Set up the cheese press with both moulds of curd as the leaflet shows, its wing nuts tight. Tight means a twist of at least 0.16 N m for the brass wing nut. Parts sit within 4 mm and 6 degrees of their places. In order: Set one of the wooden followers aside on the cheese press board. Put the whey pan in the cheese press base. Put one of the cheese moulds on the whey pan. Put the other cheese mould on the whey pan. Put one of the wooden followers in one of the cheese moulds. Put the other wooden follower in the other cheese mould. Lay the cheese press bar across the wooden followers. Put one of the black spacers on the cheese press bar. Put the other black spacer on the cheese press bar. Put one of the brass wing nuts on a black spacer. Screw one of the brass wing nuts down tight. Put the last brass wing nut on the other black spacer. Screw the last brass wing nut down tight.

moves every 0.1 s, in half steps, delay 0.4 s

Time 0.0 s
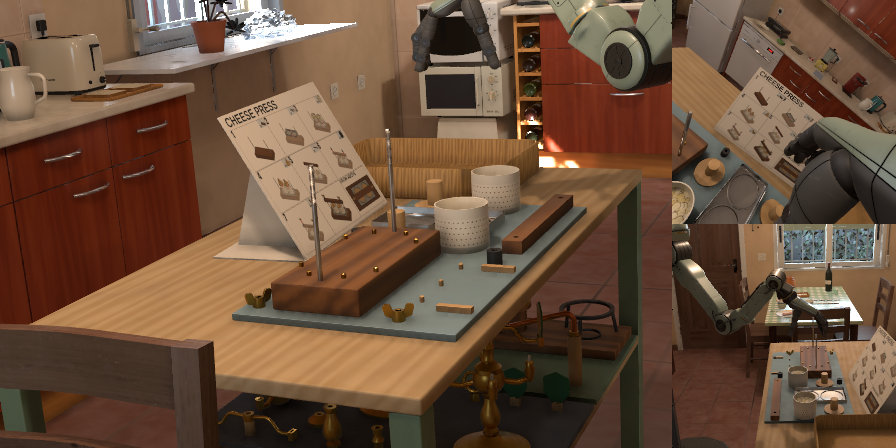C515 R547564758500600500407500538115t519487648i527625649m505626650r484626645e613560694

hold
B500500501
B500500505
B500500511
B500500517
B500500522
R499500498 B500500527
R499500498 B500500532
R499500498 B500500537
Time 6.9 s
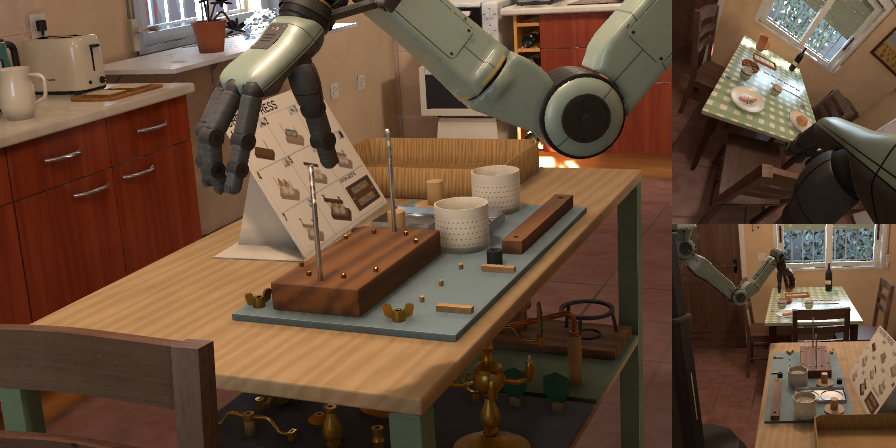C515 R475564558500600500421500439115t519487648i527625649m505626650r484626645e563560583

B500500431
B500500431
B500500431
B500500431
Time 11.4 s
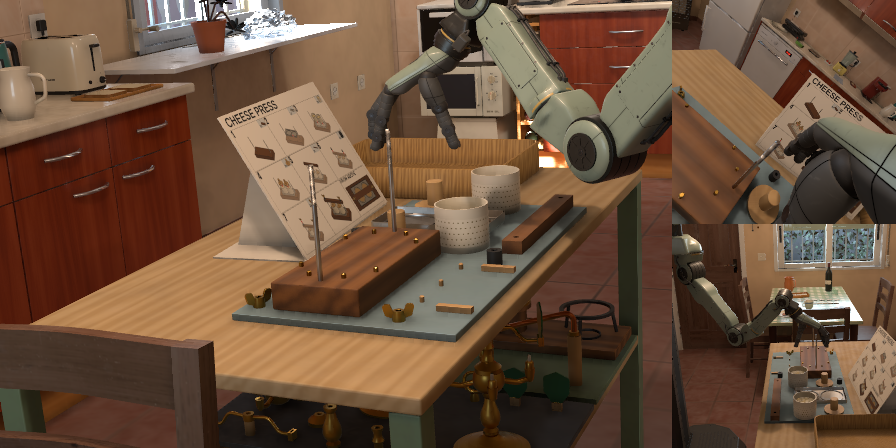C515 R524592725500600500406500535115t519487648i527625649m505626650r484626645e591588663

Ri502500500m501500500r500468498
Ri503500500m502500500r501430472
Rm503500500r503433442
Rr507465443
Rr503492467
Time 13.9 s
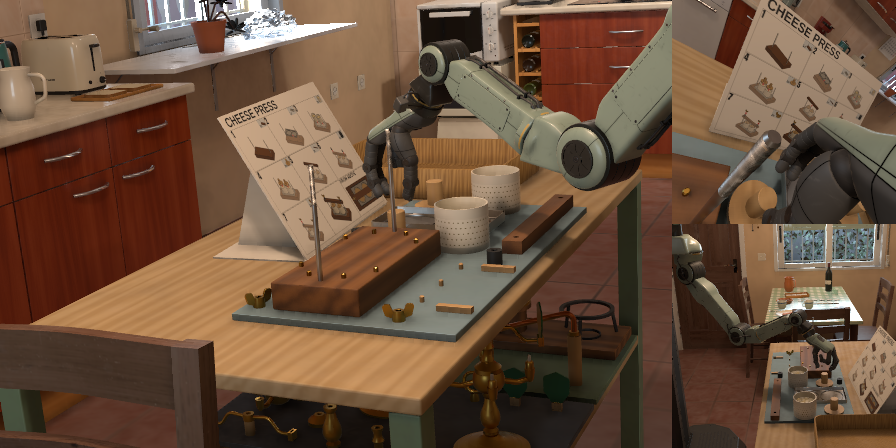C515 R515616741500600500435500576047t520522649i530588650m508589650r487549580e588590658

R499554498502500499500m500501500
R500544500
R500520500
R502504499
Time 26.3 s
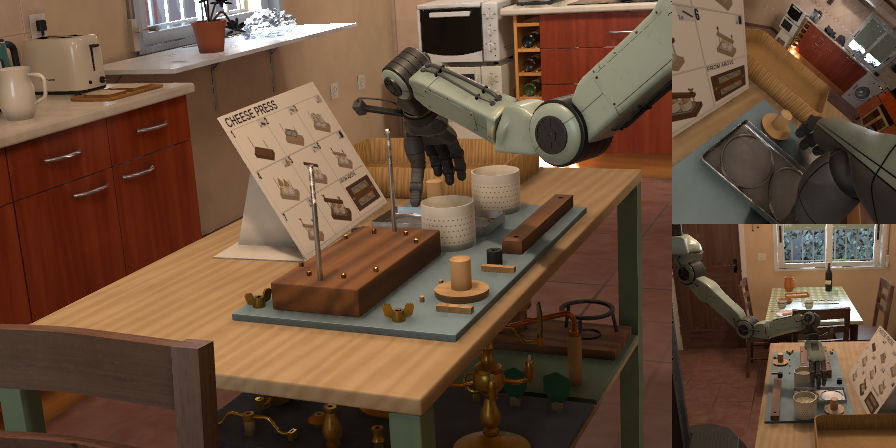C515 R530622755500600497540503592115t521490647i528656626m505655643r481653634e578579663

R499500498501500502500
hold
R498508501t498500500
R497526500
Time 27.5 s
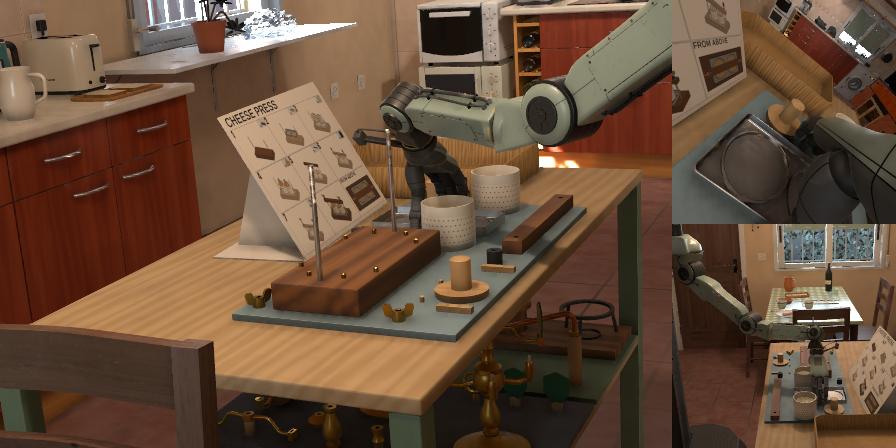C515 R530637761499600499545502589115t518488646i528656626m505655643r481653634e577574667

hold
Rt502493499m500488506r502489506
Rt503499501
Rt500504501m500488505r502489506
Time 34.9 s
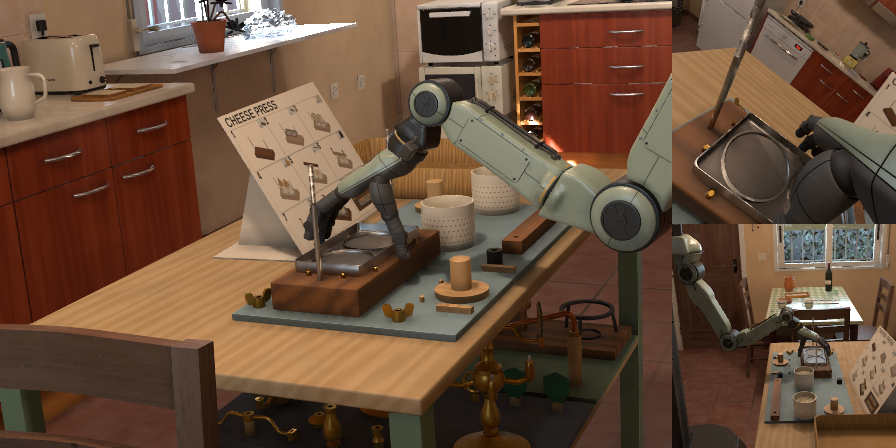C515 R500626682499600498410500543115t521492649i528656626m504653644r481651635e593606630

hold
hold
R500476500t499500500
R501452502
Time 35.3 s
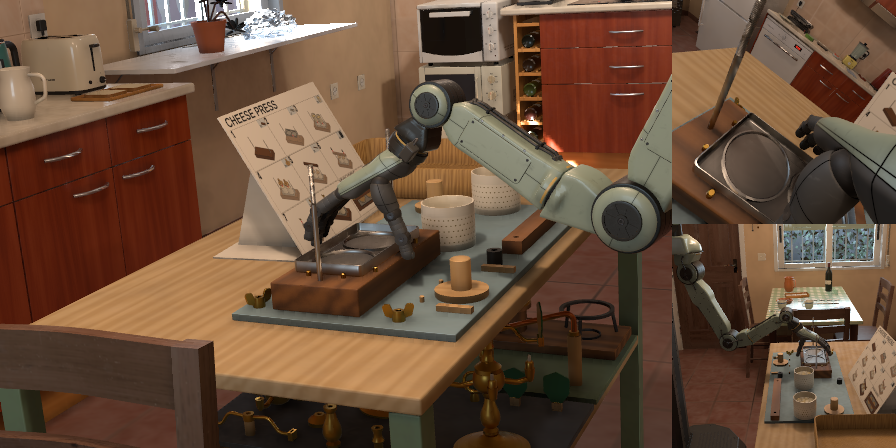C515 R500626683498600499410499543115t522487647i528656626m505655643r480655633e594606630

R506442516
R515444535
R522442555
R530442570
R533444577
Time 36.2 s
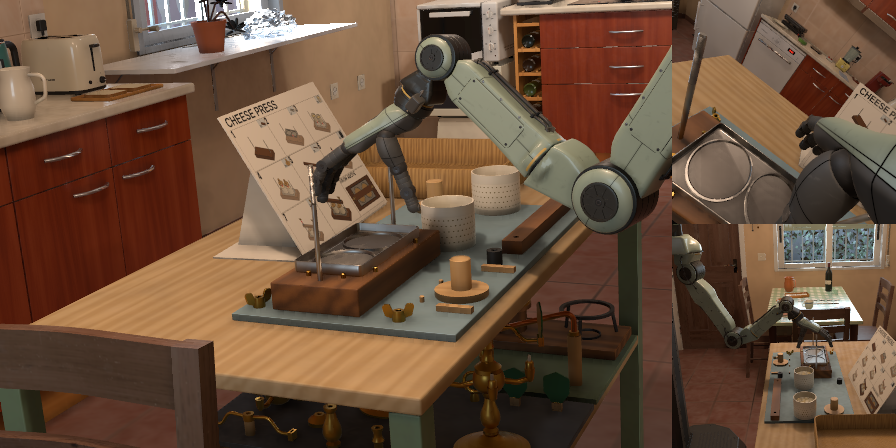C515 R504608694498600499410499543115t520487647i528656626m505655643r481654634e589600640

R566498569502502499500
R575518554
R580536536
R582546524
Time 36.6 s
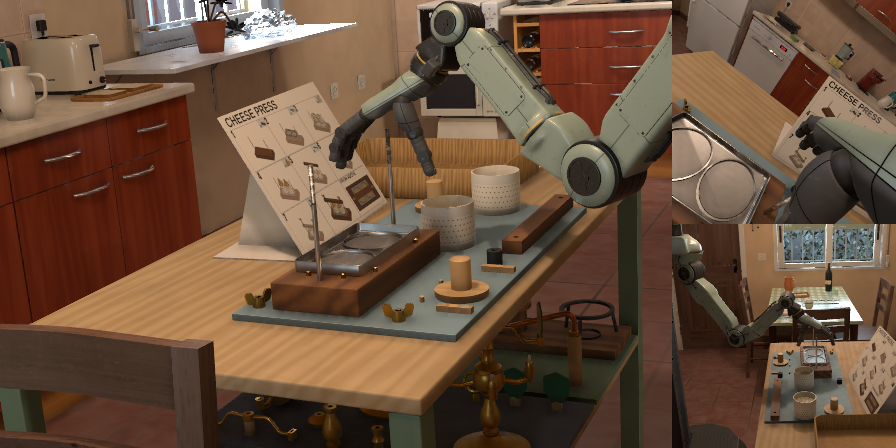C515 R514598711499600499410500544115t520487647i528656626m505655643r481654634e589594652

R576550516
R553548509502498499500
R528544505
R510526502
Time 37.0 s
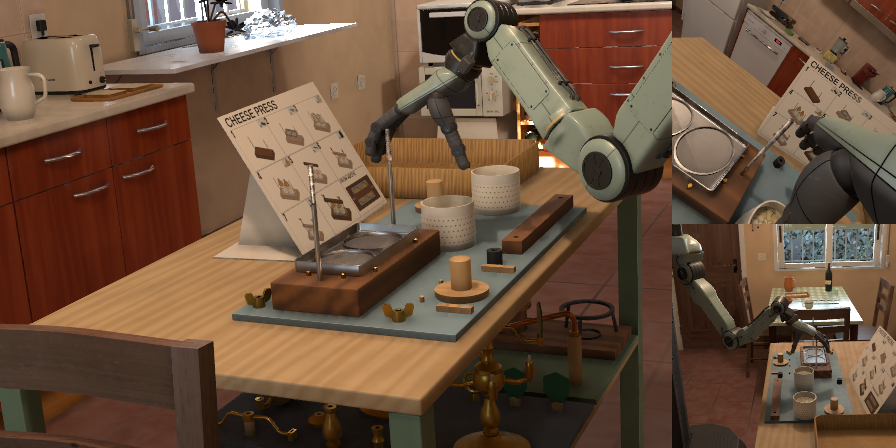C515 R530602724500600499411500545115t520487647i528656626m505655643r481654634e597595657

hold
R500500500
hold
hold
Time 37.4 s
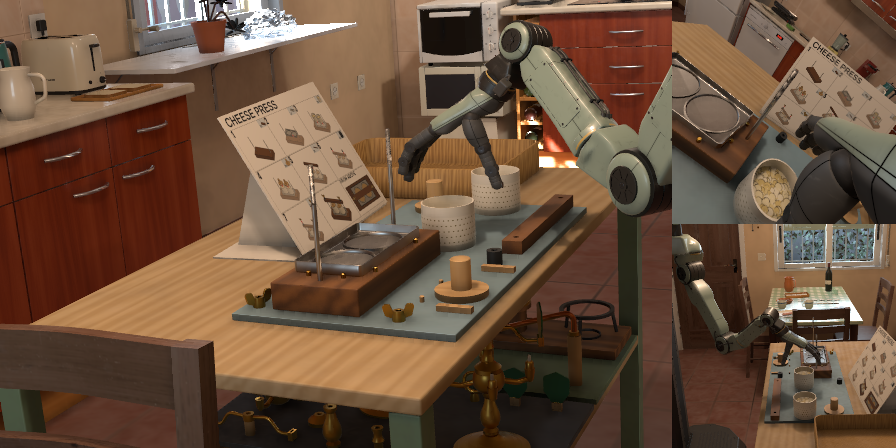C515 R542612726500600500410500544115t520487647i528656626m505655643r481654634e605600653

Ri501496505m500498501r500498501
Ri502488513m501491503r500477509
Ri502479518m502481505r503420500
Ri502478516m503479505r505403464
Ri501481510m502481503r505430438
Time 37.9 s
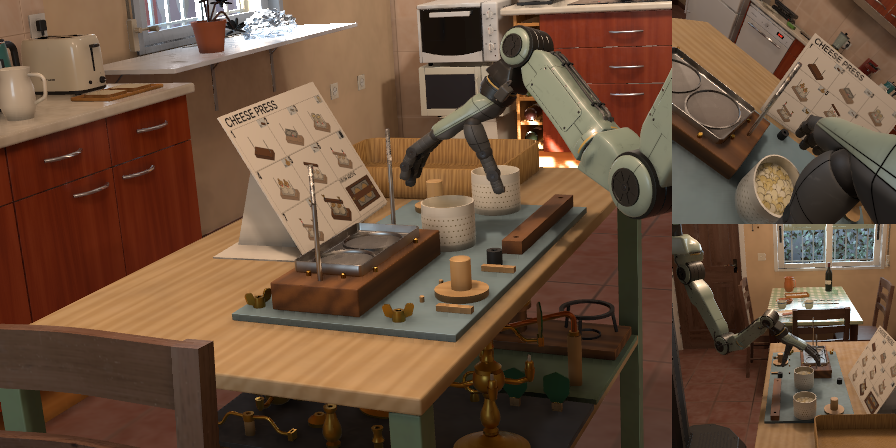C515 R542613726500600500410500544115t520487647i528655626m505655643r481653634e606601653

Rr503476450
Ri500495502r501497478
Rr500500494
hold
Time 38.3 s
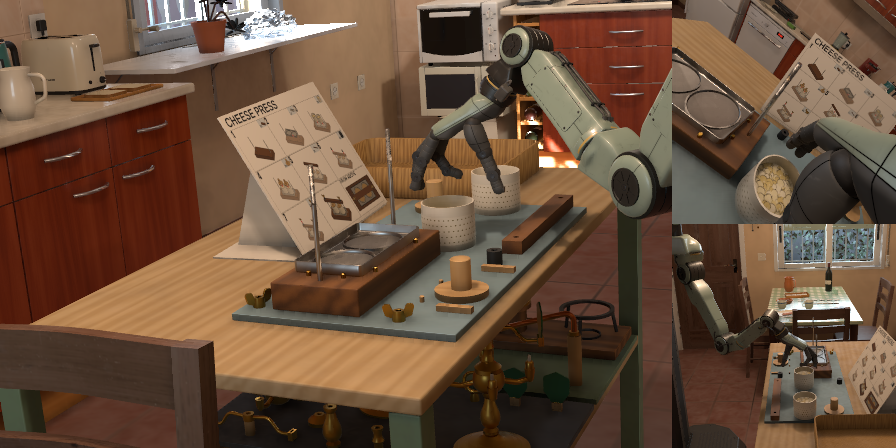C515 R542613726500600500410500544115t519487647i530633646m508633649r485558616e606601653

hold
hold
hold
hold
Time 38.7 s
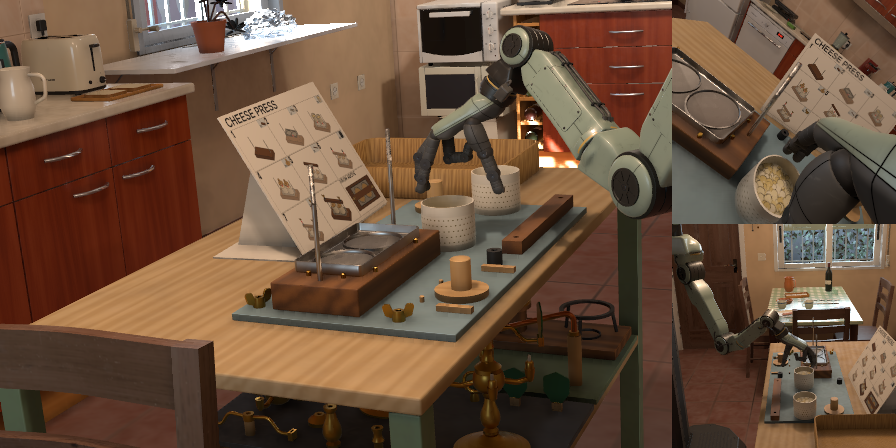C515 R542613726500600500410500544115t519487647i531625649m508626650r486548580e606601653

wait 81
R485492513t500503501i500497501m500497500
R470486526
R470496524500498500500
R482510513
R494510505
hold
hold
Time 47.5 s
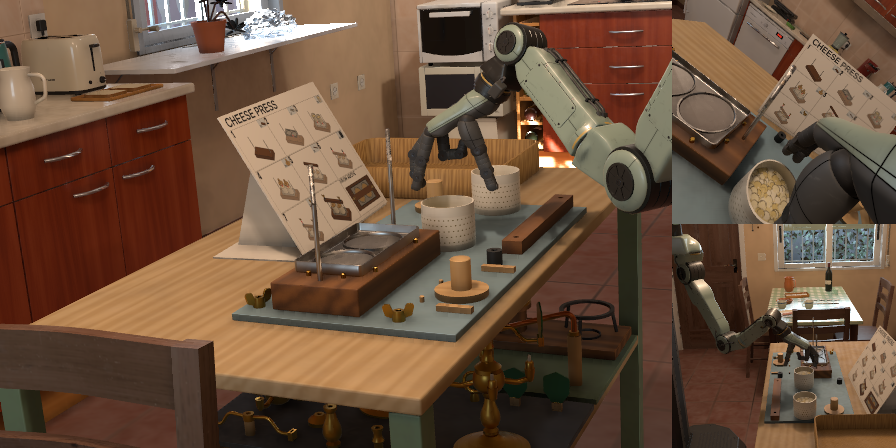C515 R539612729500600500410500544115t520489648i530623650m508623650r486548580e603598656

hold
R500524503
R500546503
R500554500
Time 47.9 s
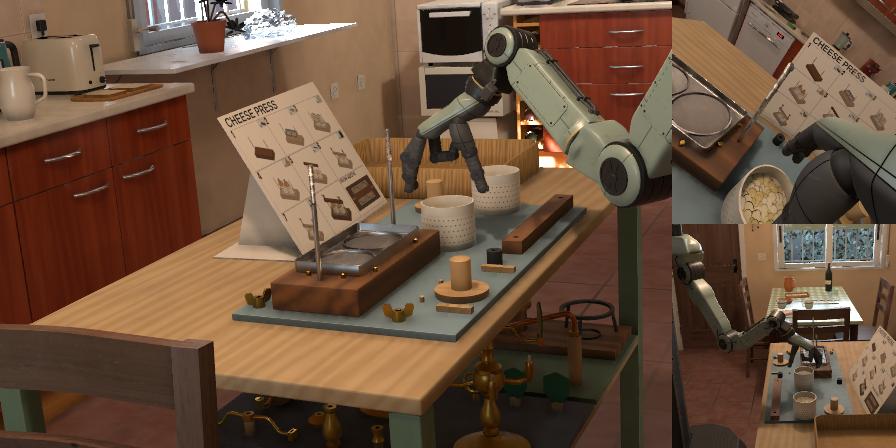C515 R537613731500600500410500543114t520490648i530623650m508623650r486548580e602597657

R502546499501500502500
R502528499
R500508500
hold
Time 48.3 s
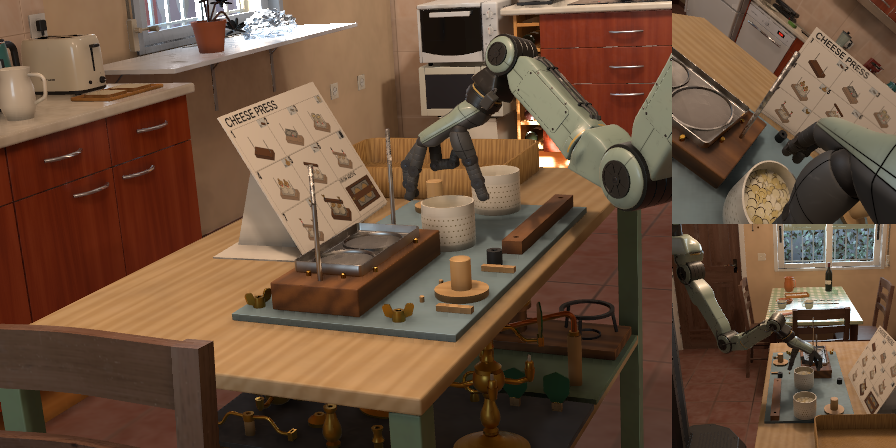C515 R537618731500600500410500543114t520490648i530623650m508623650r486548580e603598655

hold
Rt500503500i500497500m500496500
Rt500505500i500495500m500494500
Rt500505500m500494500
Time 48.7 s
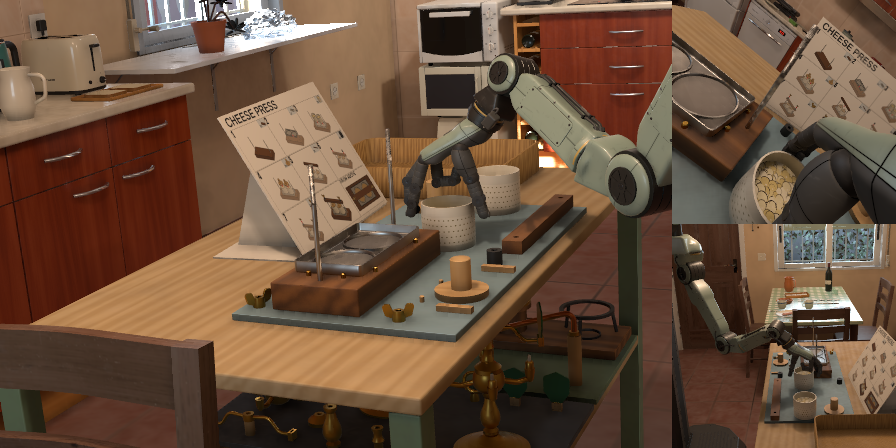C515 R537625731500600500410499543114t520490648i530623650m508623650r486548580e605600653

Rt500505500i500496500m500494500
Rt500505500i500496500m500494500
Rt500505500i500496500m500494500
Rt500505500i500496500m500495500
Rt500505500i500496500m500495500
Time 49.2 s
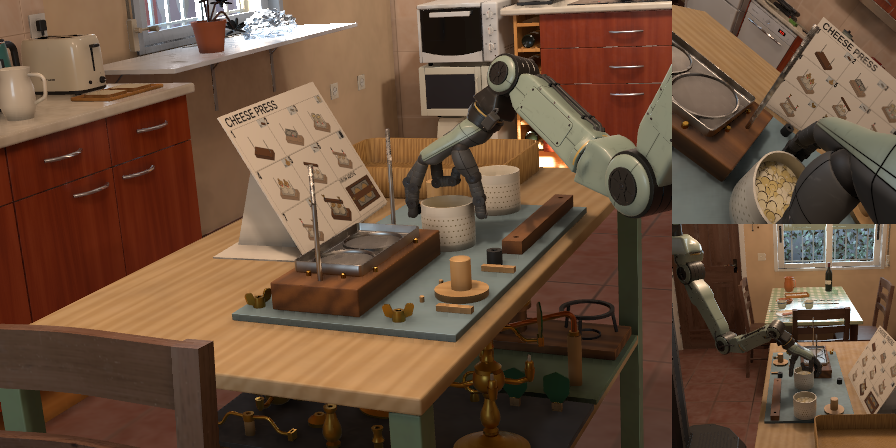C515 R537625731500600500410499543103t520495649i530618650m508617650r486548580e605600653

Rt499500500i500496500m500495500
Ri500496500m500500501
Rt500502500i500501500m501500500
Rt500511501i500499500m500497500r500500498
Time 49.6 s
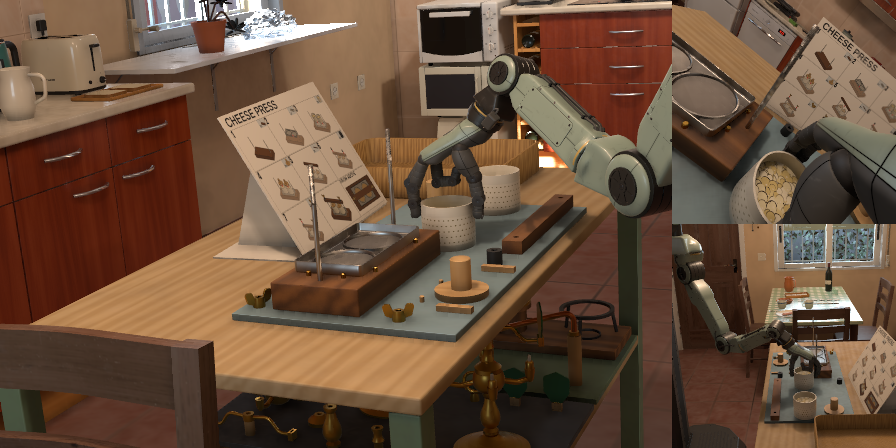C515 R537625731500600500410500543092t520501649i530612650m508610649r486548580e605600653

Rt501518500i500495500m500492499r500500496
Rt501522500i500490500m500489499
Rt501520500i500490501r500500496
Rt501521500i499489501m500488499r500500497
Rr500500497
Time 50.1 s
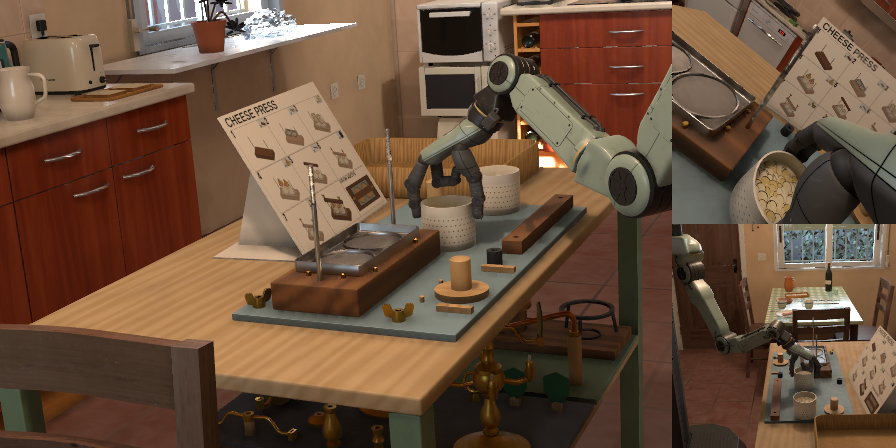C515 R537625731500600500410500543088t520502649i530610650m508609650r486548579e605600653

Rr500501497
hold
R499490498r500501497
R499474498
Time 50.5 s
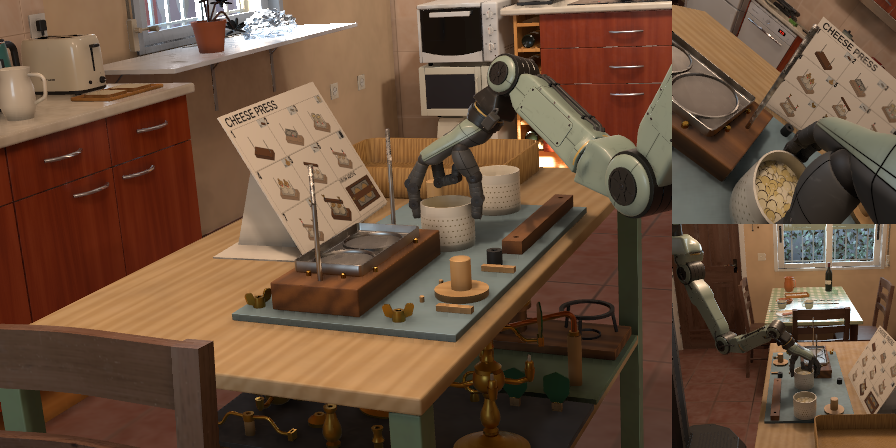C515 R537625731500600500410500543087t520503649i531609650m508608650r486548574e605600653

R502450496i500490500r500501497
R508430488
R508426466
R505438437500502500500r500502499
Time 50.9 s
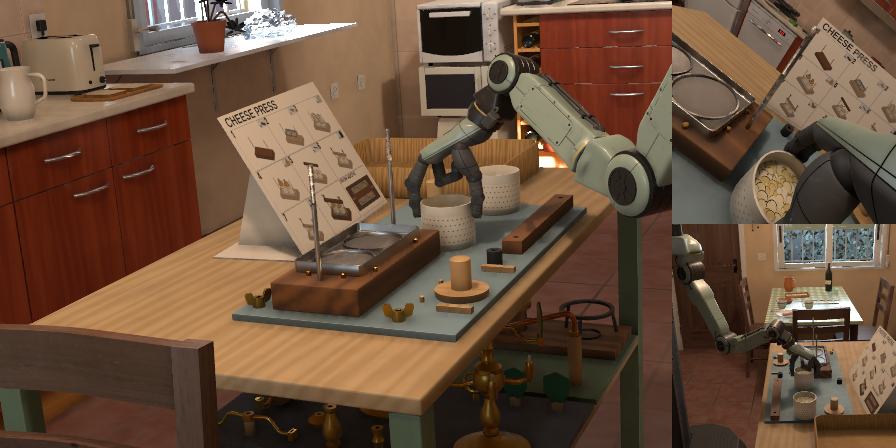C515 R537624731500600500410500543087t520503649i530609650m508608650r486549571e605600653

R496456413
R482468404
R466476404
R450484410
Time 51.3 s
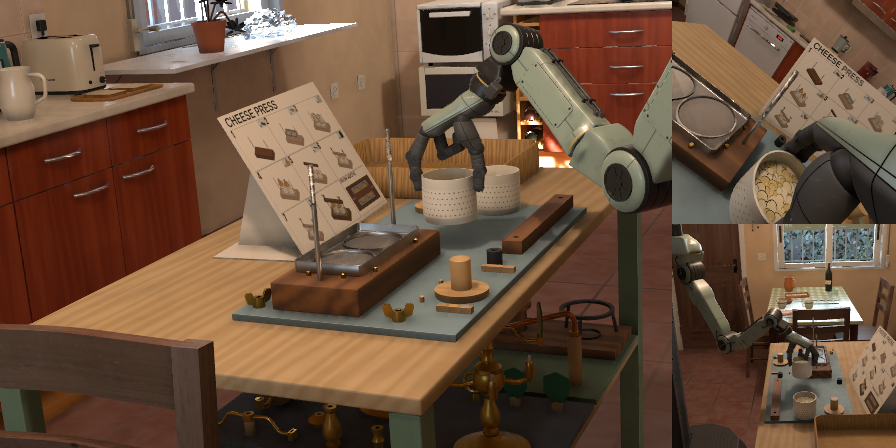C515 R538610726499600501410499543087t520503649i531609650m508608650r486550568e603599654

R433488421
R421492431
R415494439
R413498443498502501500
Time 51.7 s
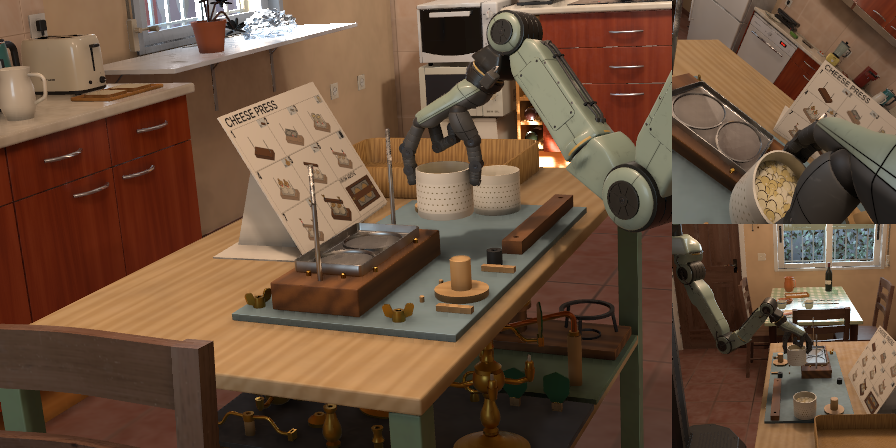C515 R533604706499600501410499544087t520503649i531609650m508608650r486552568e602603645

R411498445
R411498445500500500500
R418500447
R428502452
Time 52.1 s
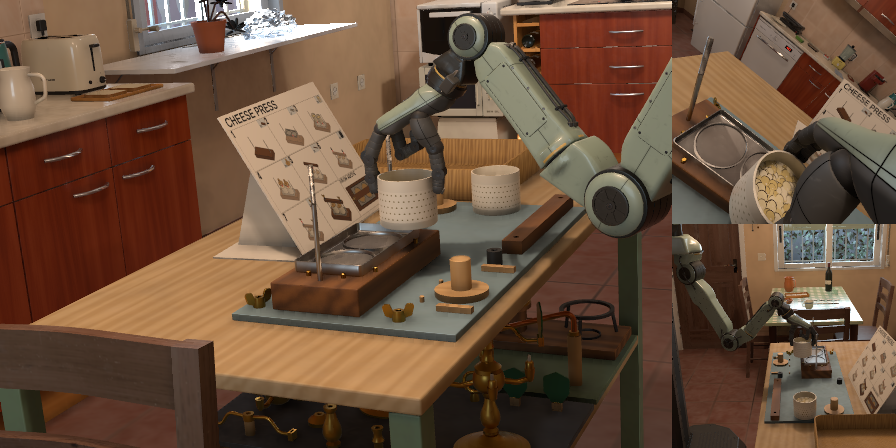C515 R515603691500600501410500544087t520503649i531609650m508608650r486552568e594603639

R445510465
R470522481
R491522492
R499510498
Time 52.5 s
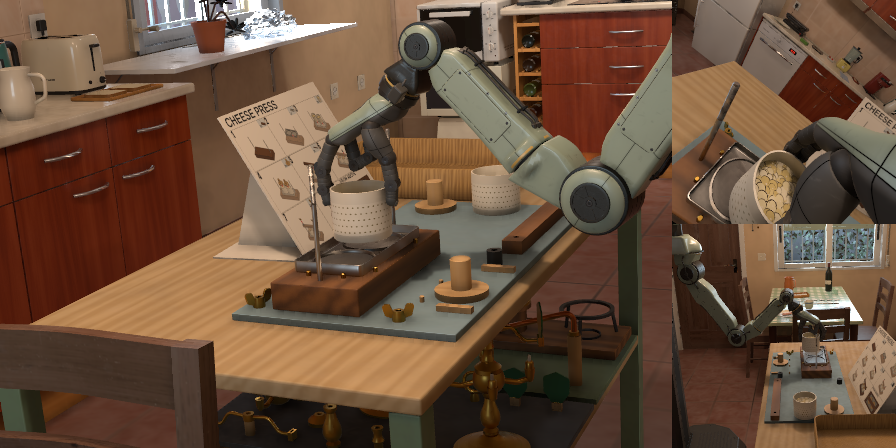C515 R497604679501600500411501545087t520503649i531609650m508608650r486552568e584600635

hold
hold
hold
hold
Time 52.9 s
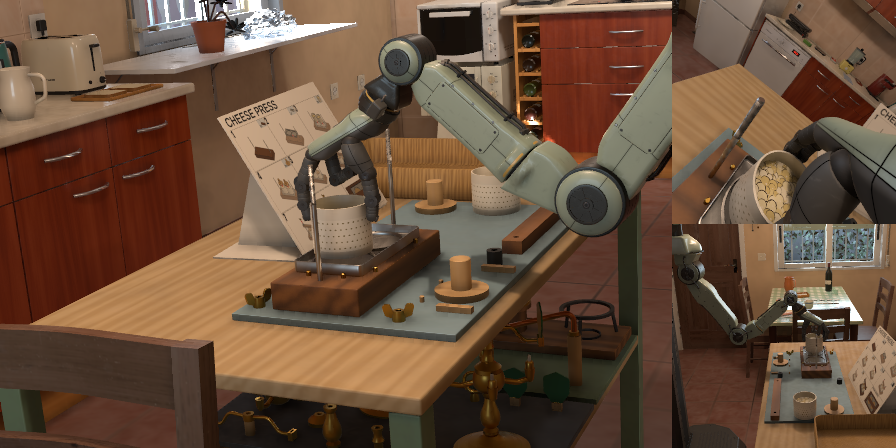C515 R490608675501600500411500545087t520503649i531609650m508608650r486552568e581599632

R503496500
hold
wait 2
R500506500
R500514500
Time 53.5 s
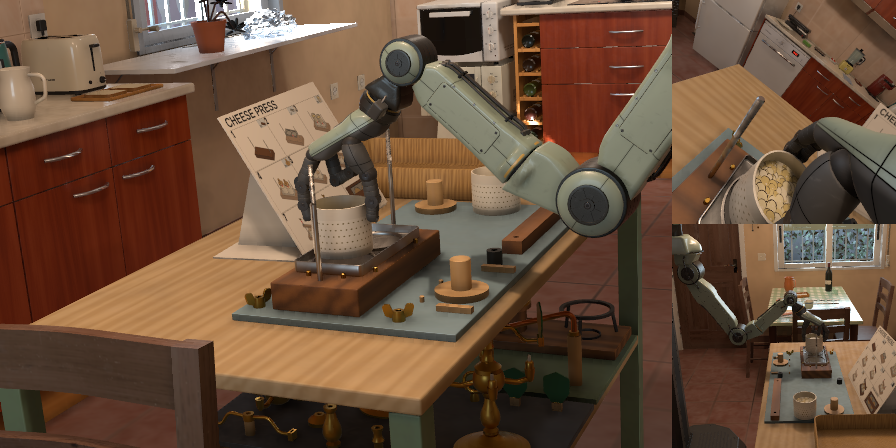C515 R491608675500600500411500545087t520503649i531609650m508608650r486552568e582599632

R500518500
R500516500
R503510500
hold
hold
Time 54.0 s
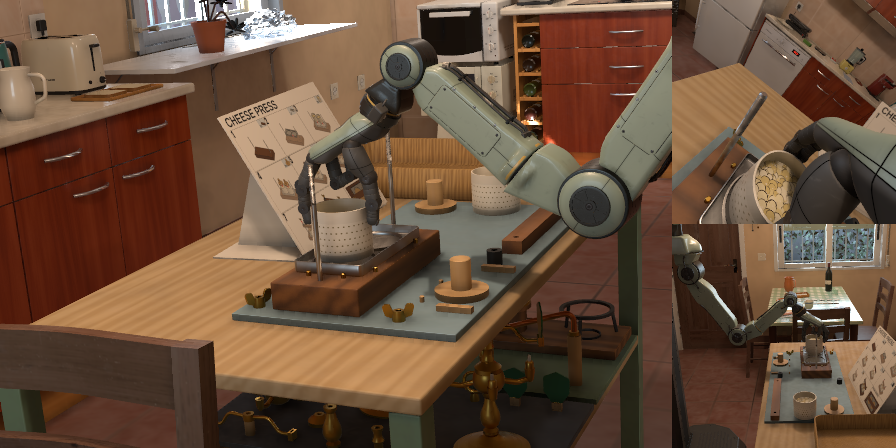C515 R490610675500600500411500545087t520503649i531609650m508608650r486552568e582600631

hold
R500500500t501516500i499493500m500492499
Rt500505500i500498500m500497500
Rt500499500i500501500m500501500
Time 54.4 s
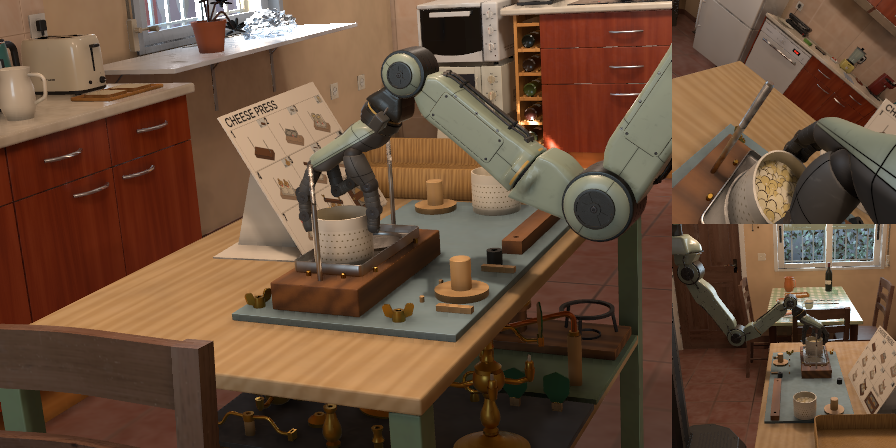C515 R491612675500600500411500545087t520503649i531609650m508608650r486552568e584601631

hold
Ri500501500m500501500
Rt500500501i500501500m500501500
Rt500498500i500503500m500503500
Rt500494500i500506500m500507500r500498503
Rt500491500i500508500m500510500r500497507
Rt499492500i500506501m500510500r500497508
Rr500499507
Ri500503500r500500505
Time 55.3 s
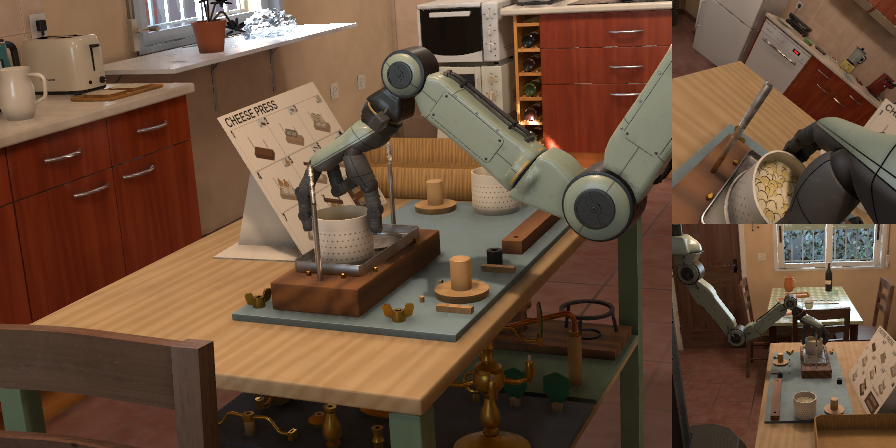C515 R491612675500600500411500545094t520499649i531612650m508612650r486552568e583601631

R500496500r500500503
R500474500
R501448502r500500501
R506438510
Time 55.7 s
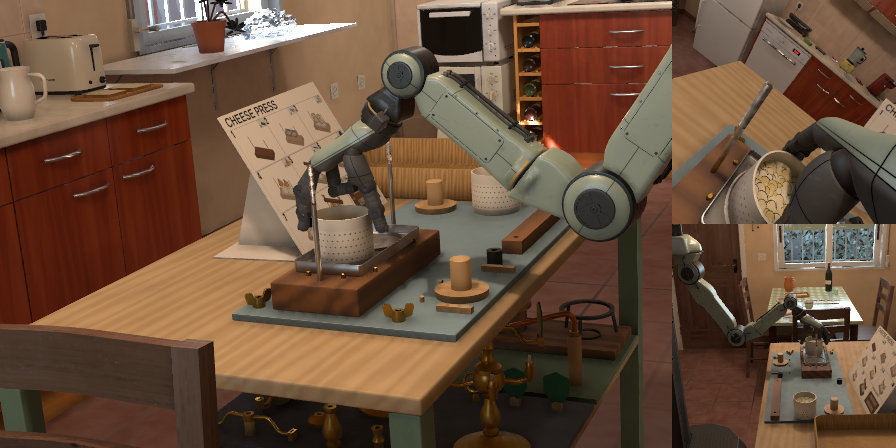C515 R491612675500600500411500545112t519490648i531620651m509623650r486549577e583601631

R513440526
R525444553
R538448576
R548456588
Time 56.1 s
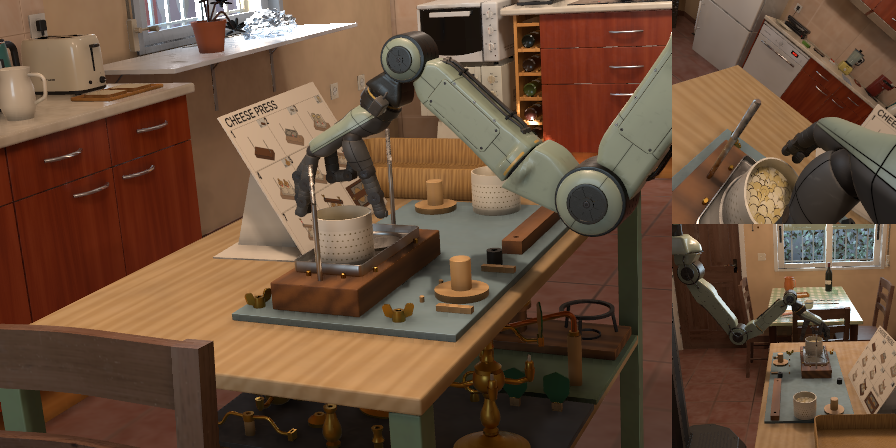C515 R491605676500600501411500545114t519490648i531623650m509623650r486549579e581599632

R551462591
R551470591
R554478591500502500500
R558488593
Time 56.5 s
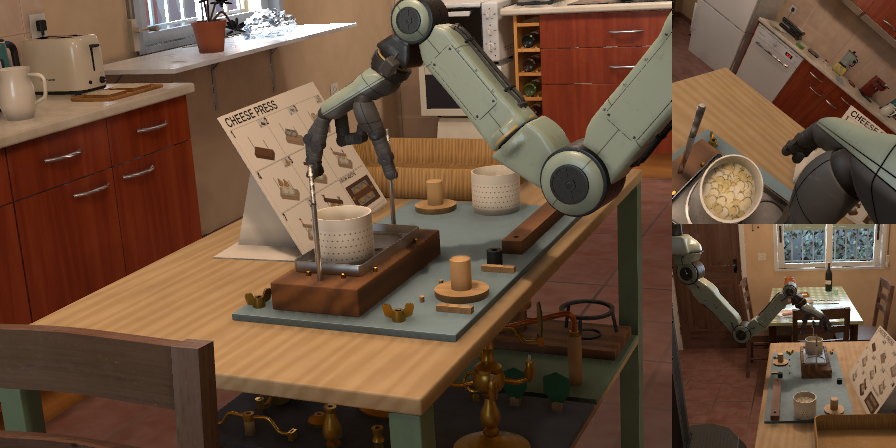C515 R497593689500600501411500545114t519490648i531623650m509623650r486549580e578594641

R559496592
R561508590
R561516587
R563524586500502500500
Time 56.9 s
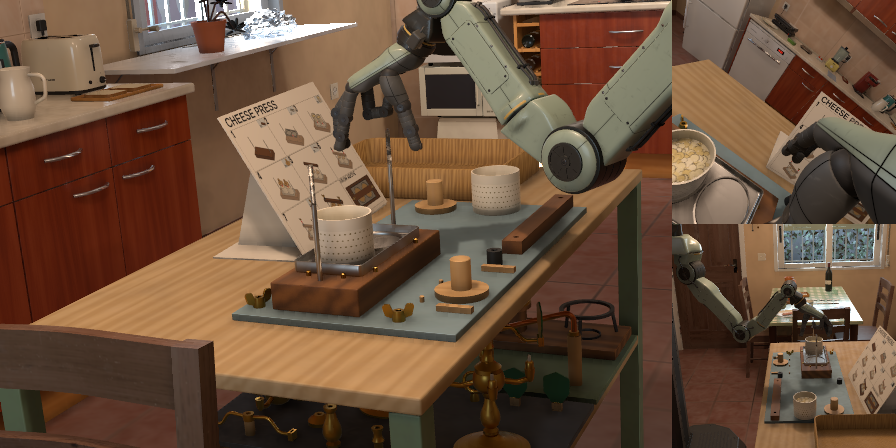C515 R509587709500600500411500545114t519490648i531623650m509623650r486549580e581589653

R564530585
R563530583
R564530582
R564530582503502500500
